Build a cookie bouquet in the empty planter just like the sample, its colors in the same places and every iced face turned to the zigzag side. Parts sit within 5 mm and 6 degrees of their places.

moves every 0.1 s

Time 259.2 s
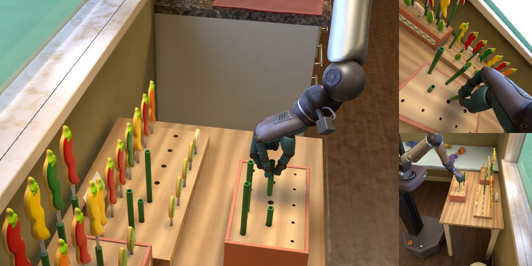C534 R539678475500600500402500517004t513534625i524551626m506554625r490541562l479539556e577555524

R504511500
R502509500
R502507501
R502506501
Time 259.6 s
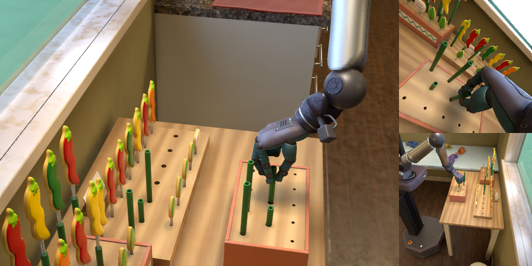C534 R540682475500600500402500517004t513534625i524551626m506554625r490541562l479539556e575558524

R501506501
R501506500
R501505500
hold
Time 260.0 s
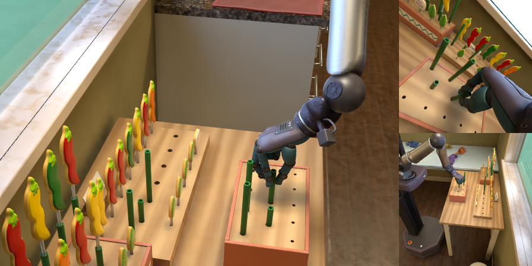C534 R540684475500600500402500517004t513534625i524551626m506554625r490541562l479539556e573560524

hold
hold
hold
hold
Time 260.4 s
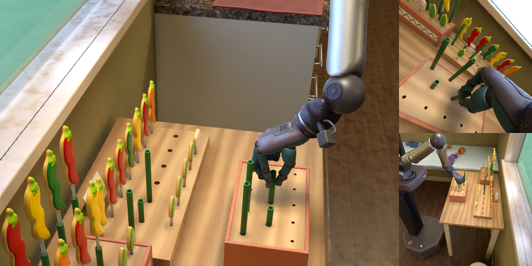C534 R540684475500600500402500517004t513534625i524551626m506554625r490541562l479539556e573560523

R501506500501500500500
R500513500502500499500
R500519500
R500520500502500498500
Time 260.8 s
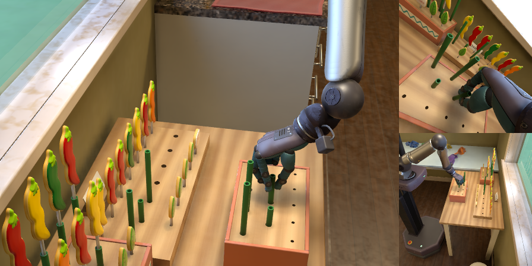C534 R540687475501600501401501517004t513534625i524551626m506554625r490541562l479539556e571563522

R501517500
R501512500
R501507501
hold
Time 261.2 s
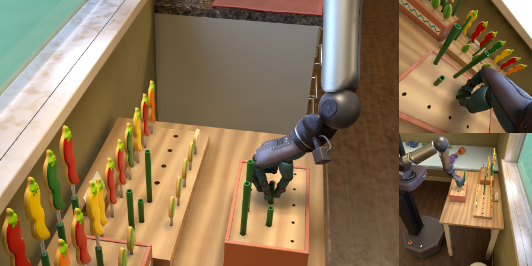C534 R540692474503600502402502517004t513534625i524551626m506554625r490541562l479539556e569567521

hold
hold
R501500501
hold
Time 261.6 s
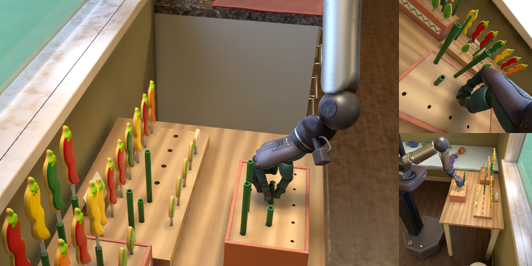C534 R540693475503600502402502517004t513533625i524551626m506554625r490541562l479539556e569567521

Rt502504499
Rt499500500i500501500
Rt500498500i500502501m500502500
Rt500496500i501506501m500505500
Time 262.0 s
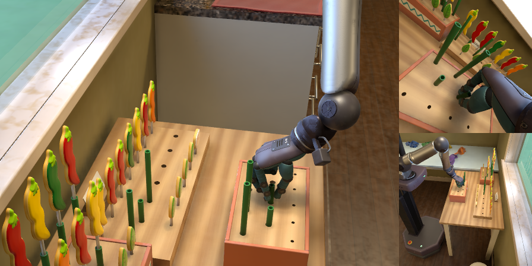C534 R540693475502600502402502517005t513532625i524551626m506554625r490541562l479539556e569567521

Rt501491499i500515500m500511500r500500501l500500501
Rt501492499i499520498m500510500r500500502l500500502
Rt501498500i499513498m500507501
Rt501502500i500505499m500503501r500500502l500500502
